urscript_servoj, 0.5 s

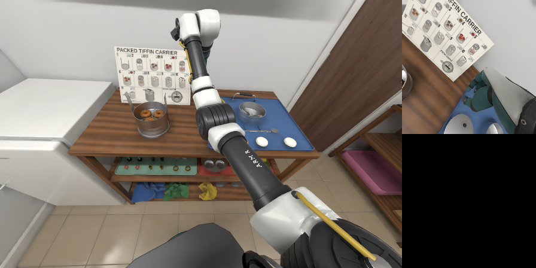R joints 84 5 55 -3 -100 7, 704 -293 225, -9 3 -100, 97 -22 -10, 4, tips 15 33 124, 16 60 125, 6 43 74, -10 40 66, -21 39 60. Torso joints 233. Base. Head -25 40. Camera 137 -39 507, 60 -32 -73, -42 -91 6
servoj([1.4729, 0.0843, 0.9594, -0.0529, -1.7462, 0.1188])
rq_move(244)
set_thumb([0.015, 0.033, 0.124])
set_index([0.016, 0.060, 0.125])
set_middle([0.006, 0.043, 0.074])
set_ring([-0.010, 0.040, 0.066])
set_little([-0.021, 0.039, 0.060])
set_torso([0.233])
set_base([0.000, 0.000, 0.0000])
set_head([-0.4388, 0.6986])

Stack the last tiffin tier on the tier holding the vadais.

servoj([1.4145, 0.1645, 0.9436, -0.2101, -1.6967, 0.3735])
set_index([0.015, 0.061, 0.125])
set_ring([-0.010, 0.040, 0.067])
